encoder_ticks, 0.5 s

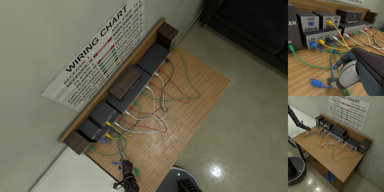R joints 122 -2 145 137 16 -36 -90, 354 -411 80, 48 -15 -87, -30 -96 0, 14, tips 13 21 105, 13 57 105, 5 37 62, -8 34 55, -18 32 50. Torso joints 560. Base. Camera 187 -525 1240, -3 -24 -97, -99 14 0
3434,2024,3695,3610,2233,1642,1025,14,13,21,105,13,57,105,5,37,62,-8,34,55,-18,32,50,560,0,0,2048

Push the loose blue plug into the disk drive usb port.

3399,2024,3717,3598,2233,1614,1037,14,13,20,105,13,57,105,5,37,62,-8,34,55,-18,32,50,560,0,0,2048
